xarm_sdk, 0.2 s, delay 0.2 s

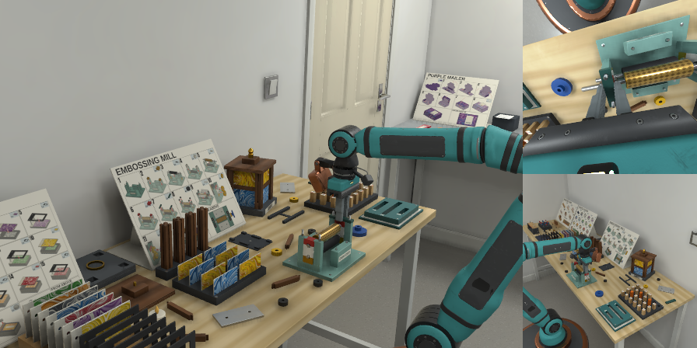R 365 -41 114, 0 0 -100, 21 98 0, 17. Base. Camera -58 1508 756, 38 -87 -31, -91 -41 2
arm.set_servo_cartesian([364.9, -40.6, 113.7, -179.8, 0.1, 167.9])
arm.set_gripper_position(130)
base.move(0.0, 0.0, 0.0)

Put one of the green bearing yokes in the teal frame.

arm.set_servo_cartesian([364.1, -40.6, 112.9, -179.8, 0.0, 167.9])
arm.set_gripper_position(246)
